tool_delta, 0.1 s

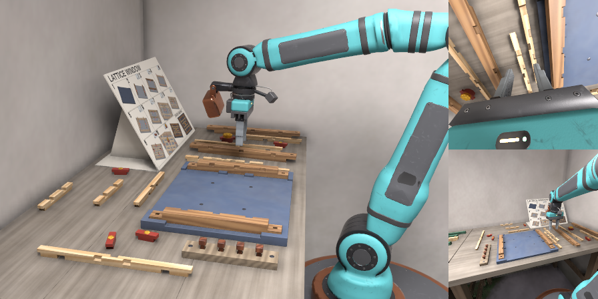R 62 378 1213, 0 100 -1, -21 -1 -98, 42. Camera 1264, 1 32 95, 100 -4 0

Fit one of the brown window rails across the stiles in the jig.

R492432506501500503500
